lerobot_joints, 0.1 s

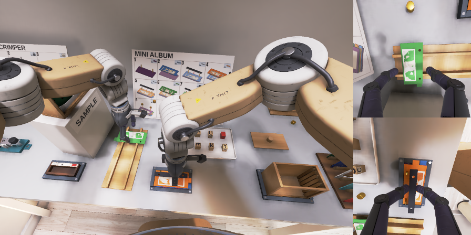R joints 91 -12 -118 89 -61 0 17, 298 -9 47, -1 2 -100, -100 10 1, 12, tips 0 -13 146, 0 15 147. L joints 85 4 -109 50 -71 8 129, 477 164 60, 0 0 -100, -99 16 0, 61, tips 0 39 146, 0 -39 147. Torso joints 605. Base. Camera 94 -3 609, 63 -3 -77, -5 -100 0
{"right_j1.pos": 90.6, "right_j2.pos": -12.0, "right_j3.pos": -117.9, "right_j4.pos": 89.3, "right_j5.pos": -60.6, "right_j6.pos": 0.5, "right_j7.pos": 16.9, "right_grip.pos": 9, "right_thumb_x.pos": 0.0, "right_thumb_y.pos": -13.4, "right_thumb_z.pos": 146.4, "right_index_x.pos": 0.0, "right_index_y.pos": 14.9, "right_index_z.pos": 147.2, "left_j1.pos": 85.4, "left_j2.pos": 3.8, "left_j3.pos": -109.3, "left_j4.pos": 50.1, "left_j5.pos": -71.4, "left_j6.pos": 8.5, "left_j7.pos": 129.4, "left_grip.pos": 49, "left_thumb_x.pos": 0.0, "left_thumb_y.pos": 39.1, "left_thumb_z.pos": 146.0, "left_index_x.pos": 0.0, "left_index_y.pos": -38.6, "left_index_z.pos": 146.8, "t1.pos": 605.0, "forward.pos": 0.0, "left.pos": 0.0, "turn_left.pos": 0.0}

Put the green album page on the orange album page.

{"right_j1.pos": 90.6, "right_j2.pos": -12.0, "right_j3.pos": -117.9, "right_j4.pos": 89.3, "right_j5.pos": -60.6, "right_j6.pos": 0.5, "right_j7.pos": 16.9, "right_grip.pos": 0, "right_thumb_x.pos": 0.0, "right_thumb_y.pos": -7.8, "right_thumb_z.pos": 144.5, "right_index_x.pos": 0.0, "right_index_y.pos": 6.3, "right_index_z.pos": 144.4, "left_j1.pos": 83.8, "left_j2.pos": 3.2, "left_j3.pos": -109.7, "left_j4.pos": 48.5, "left_j5.pos": -70.2, "left_j6.pos": 8.0, "left_j7.pos": 129.2, "left_grip.pos": 49, "left_thumb_x.pos": 0.0, "left_thumb_y.pos": 38.7, "left_thumb_z.pos": 146.1, "left_index_x.pos": 0.0, "left_index_y.pos": -39.0, "left_index_z.pos": 146.8, "t1.pos": 605.0, "forward.pos": 0.2, "left.pos": 0.2, "turn_left.pos": 0.0}
